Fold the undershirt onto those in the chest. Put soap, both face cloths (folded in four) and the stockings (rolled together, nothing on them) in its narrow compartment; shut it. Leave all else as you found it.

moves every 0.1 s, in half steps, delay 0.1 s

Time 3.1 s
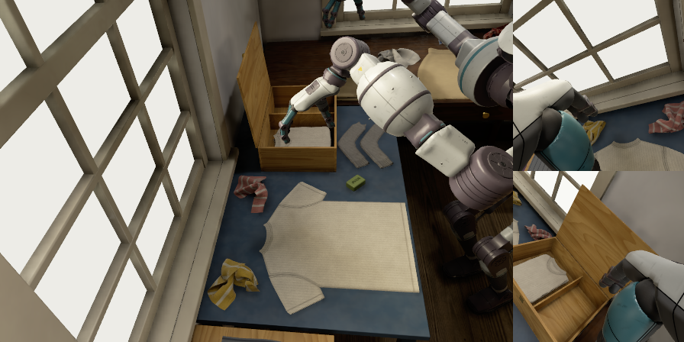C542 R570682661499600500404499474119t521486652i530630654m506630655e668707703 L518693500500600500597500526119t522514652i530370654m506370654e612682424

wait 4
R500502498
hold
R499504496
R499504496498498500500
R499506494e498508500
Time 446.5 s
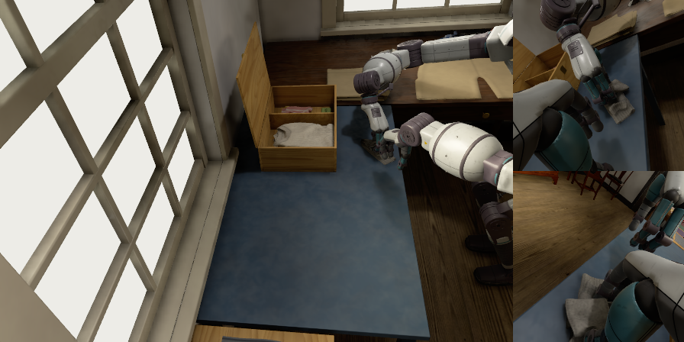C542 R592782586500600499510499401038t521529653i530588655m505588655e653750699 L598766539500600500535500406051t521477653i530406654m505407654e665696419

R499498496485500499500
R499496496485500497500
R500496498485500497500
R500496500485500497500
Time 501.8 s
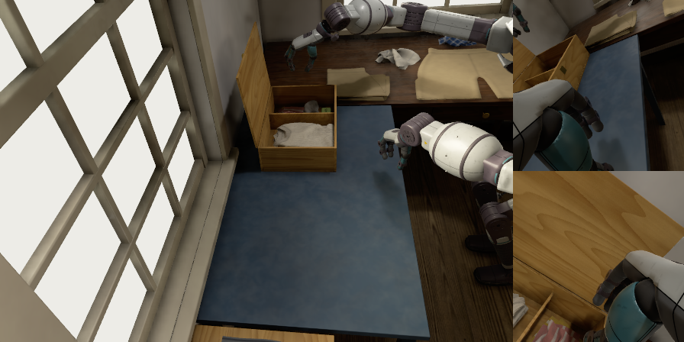C542 R521721651480598503403480513040t521528653i529588655m506589655e649708707 L598766539500600500535500406051t521477653i530406654m505407654e665696419

R465418481504500526500
R461420482504500526500e483478479
R455422481502500526500e483476477
R451424480502500526500e479480472
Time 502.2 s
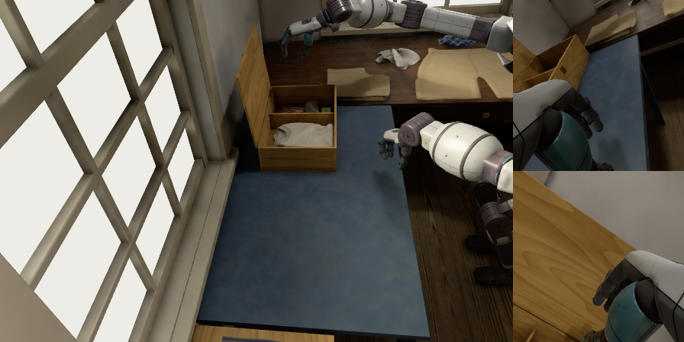C542 R513703647464593505408464513040t521527653i529588655m506589655e646703703 L598766539500600500535500406051t521477653i530406654m505407654e665695419

R446430479503500524500e479482468
R440434478503500522500
R434440480503500522500
R428446479502500520500
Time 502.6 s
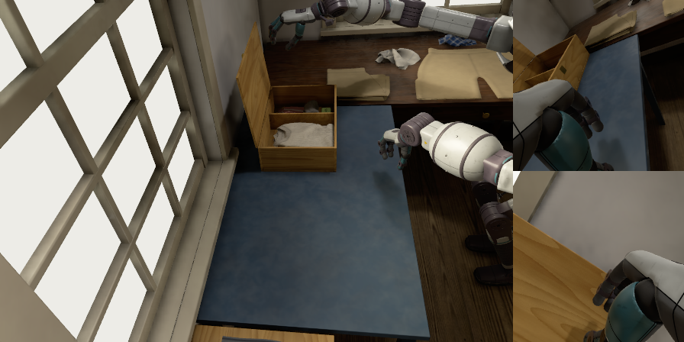C542 R502688644450586507415449512040t521527653i529588655m506589655e642699697 L598766539500600500535500406051t521477653i530406654m505407654e665696419

R423456486504500518500
R418468492503500514500e463480433
R422488499e470482437
R431502505
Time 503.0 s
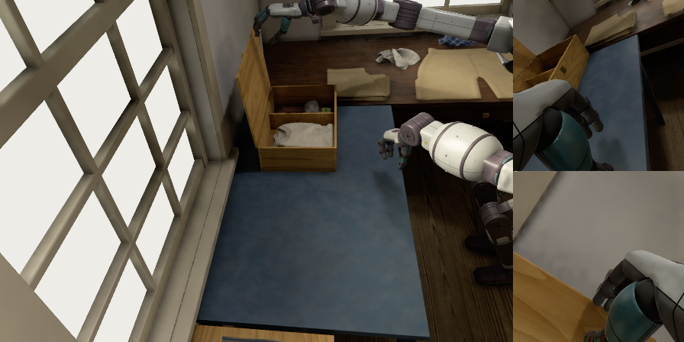C542 R487678641441580508421440511040t521527653i529588655m506589655e634695684 L598766539500600500535500406051t521477653i530406654m505407654e665695419

R448512507
R462510506
R480506504
hold
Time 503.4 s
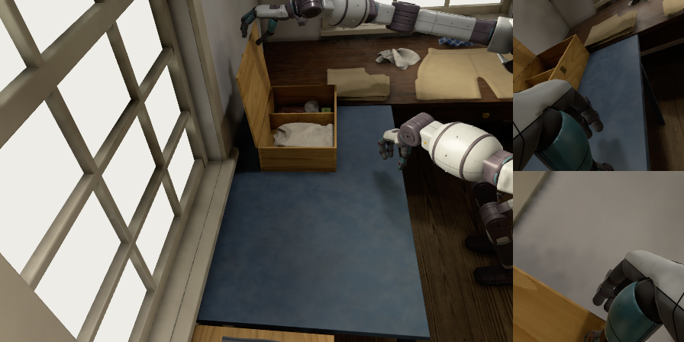C542 R475679642440579508421439511040t521527653i529588655m506589655e630693674 L598766539500600500535500406051t521477653i530406654m505407654e665696419

R500500502
hold
hold
hold
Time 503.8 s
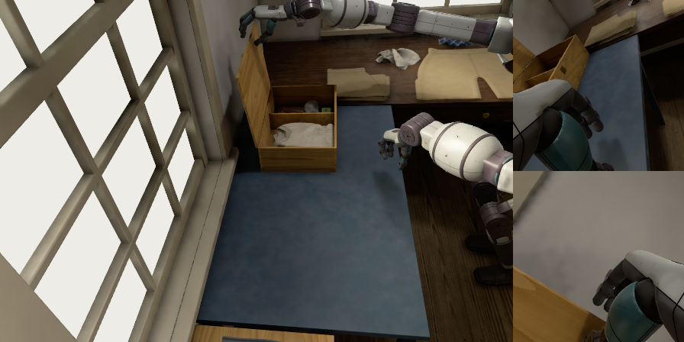C542 R475679642439579508422439511040t521527653i529588655m506589655e629694673 L598766539500600500535500406051t521477653i530406654m505407654e665696419

R500506500
R502514500
R502524500
R502528502
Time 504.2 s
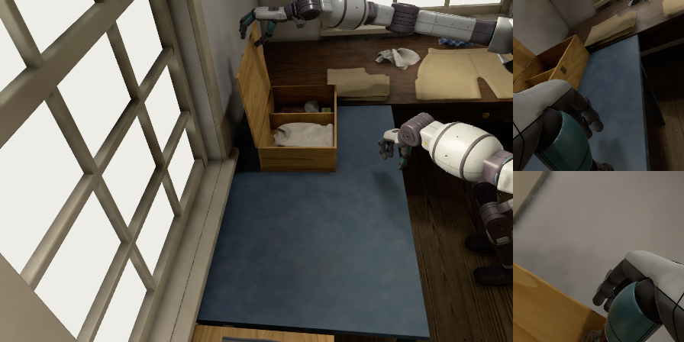C542 R475681642439579508422439511040t521527653i529588655m506589655e629694674 L598766539500600500535500406051t521477653i530406654m505407654e665696419

R502530500
R502526500
R502520498
R502514500
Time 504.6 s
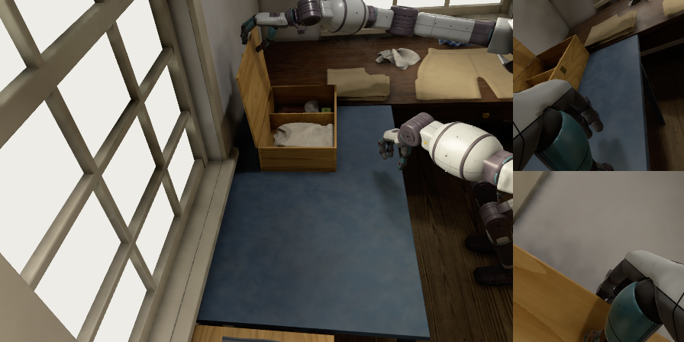C542 R475686642439579508422439511040t521527653i529588655m506589655e630698676 L598766539500600500535500406051t521477653i530406654m505407654e665696419

hold
R500504502
hold
hold
R500500500500500502500t500504500i500495500m500496500
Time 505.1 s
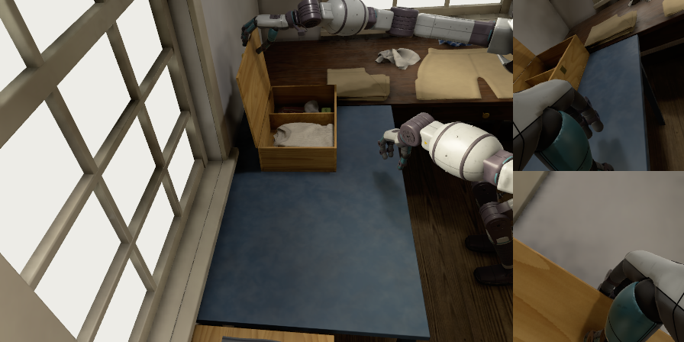C542 R475688642439579508422439511040t521527653i529588655m506589655e630699676 L598766539500600500535500406051t521477653i530406654m505407654e665696419

R502498500t500505500i500494500m500494500e503498505
R506498499t500505500i500494500e506496509
R510496498498500502500t500501500i500498500m500499500e507496515
R516500498501500504500t500503499i500497499m500500499e509506521
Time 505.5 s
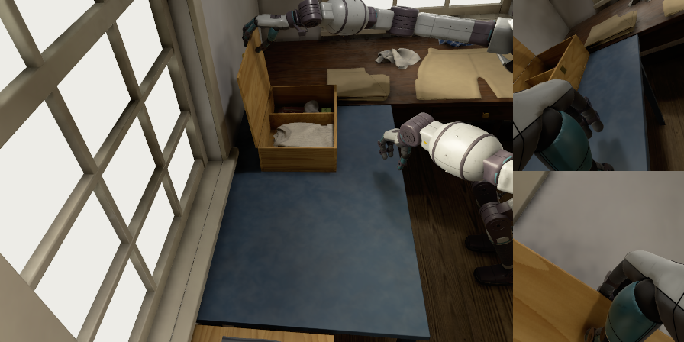C542 R476687642438578509422438511030t522532653i529583655m506583655e630699677 L598766539500600500535500406051t521477653i530406654m505407654e665695419

R520500498501500504500t500508498i500494498m500498499
R522496497501500506500t501510498i500493498m500497499
R526500496499500506500t501508498i500494498m500497499
R528500496501500506500t500502499i500498499m500500499
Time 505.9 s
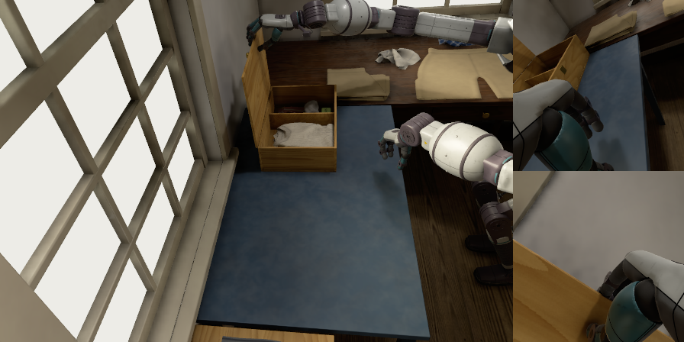C542 R481687641435576509425435511020t522539652i530579653m506581654e633701683 L598766539500600500535500406051t521477653i530406654m505407654e665695419

R530498495501500506500t500502500i500496500m500498500
R532500495501500506500i500498500
R534500497500500508500i500497500
R536502496500498508500t500501500i500499500
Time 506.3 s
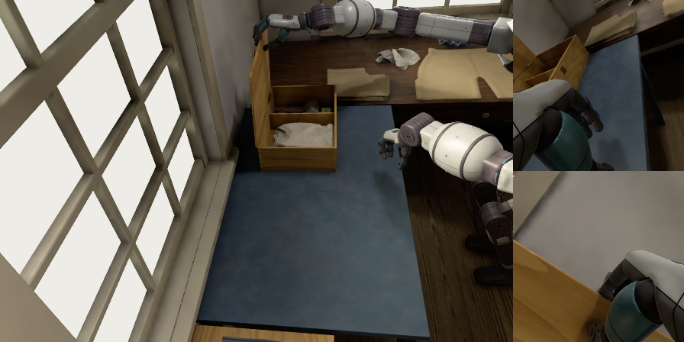C542 R486687640432573510428432510018t522540652i529577653m506580654e635704687 L598766539500600500535500406051t521477653i530406654m505407654e665695419

R536502494502498508500m500499500e520512533
R538502496501500506500t500499500e519510531
R540502495501500506500t499498501i500500501e519514529
R540506495499500506500e521518530
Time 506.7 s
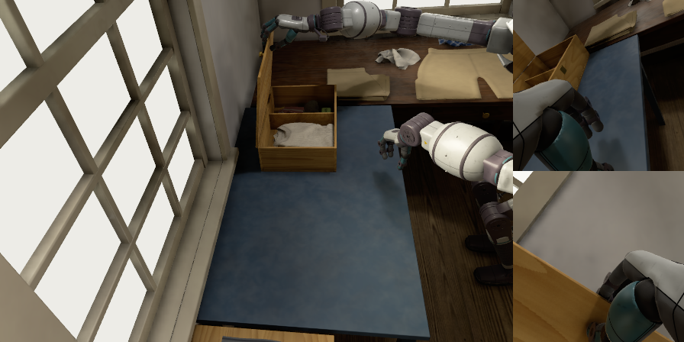C542 R493687639429569510431428510018t522539652i529577654m506579654e639707694 L598766539500600500535500406051t521477653i530406654m505407654e665695419

R540506495501500506500t500497501i500504501m500502501e521514528
R540510495501500504500t500496501i500505500m500503501e521510528
R541508493e517514523
R542510495500500502500t500498500e517514523
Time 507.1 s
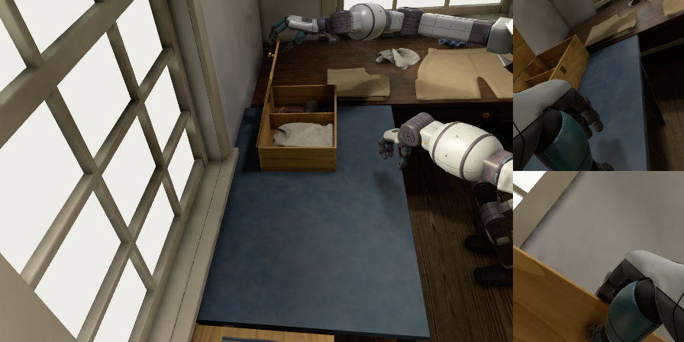C542 R501688638426566510435425509024t521535653i529581655m506581655e644710700 L598766539500600500535500406051t521477653i530406654m505407654e665695419

R541510493500500502500e517512521
R538514496500500502500e517512521
R536512496e516510519
R532512497500500502500e514512515
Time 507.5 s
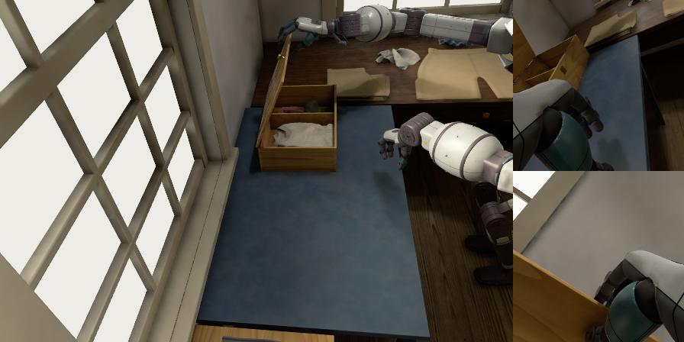C542 R510690637424565510436424509028t521533653i529582654m506582655e647713704 L598766539500600500535500406051t521477653i530406654m505407654e665695419

R528510498e514508515
R521510495
R518508496
R514506499t500502500
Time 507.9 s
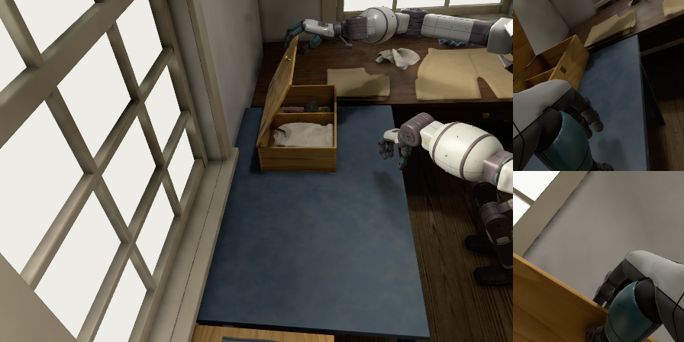C542 R515692636424564510437423509028t521533653i529582654m506582655e650715707 L598766539500600500535500406051t521477653i530406654m505407654e665696419

R512506499
hold
R502502500t500503499
hold
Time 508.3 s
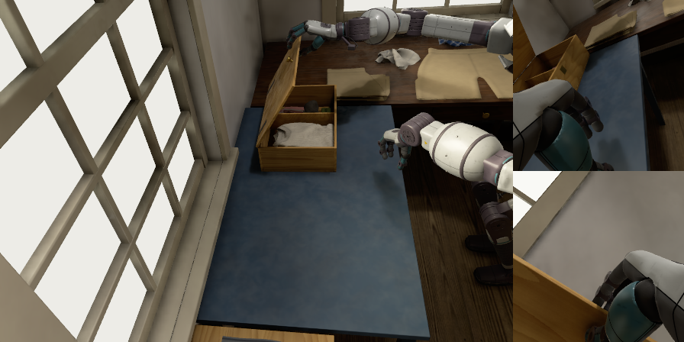C542 R517693636424564511436423509027t521534653i529582654m506582655e651716709 L598766539500600500535500406051t521477653i530406654m505407654e665696419

hold
R506502499
R514504497
R522510497
R528512496
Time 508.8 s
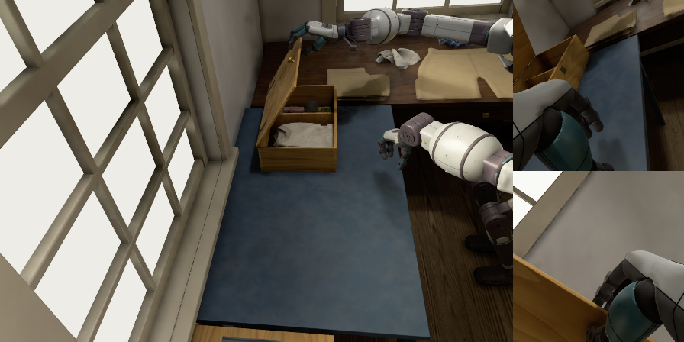C542 R519694636424564510436423509027t521534653i529582654m506582655e652716709 L598766539500600500535500406051t521477653i530406654m505407654e665696419

R534518497e518506518
R540522495
R542526495t501502500
R544530494
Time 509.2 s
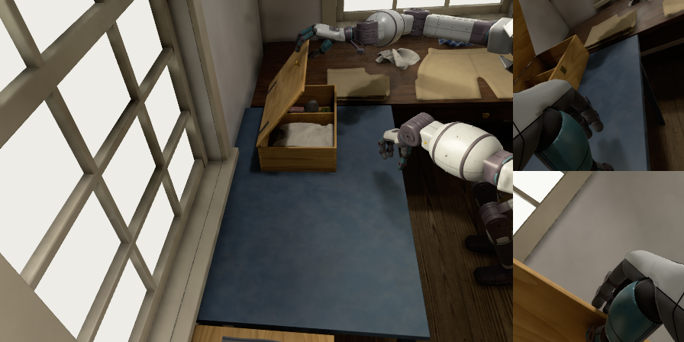C542 R526698635424564511437423509027t521534653i529582654m506582655e655718712 L598766539500600500535500406051t521477653i530406654m505407654e665695419

R542530495
R540532495e520512518
R538534494t500503500
R538536494
